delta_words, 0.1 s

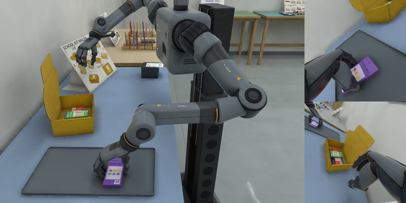R -333 415 1295, -9 98 -15, -54 -17 -83, 40, tips 17 19 124, 26 75 125, 6 75 125, -15 75 121. L -132 600 687, -1 100 4, 100 1 -5, 55, tips 16 -8 124, 27 -80 125, 6 -80 124, -15 -79 121. Base. Camera 1470, 0 44 90, 100 0 0

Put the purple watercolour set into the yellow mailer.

R right 0 close 1t500500500i500500500m500500500r500500500 L down 2 tipaway 0 close 17t501477498i499512498m500506499r500504499 B500500500
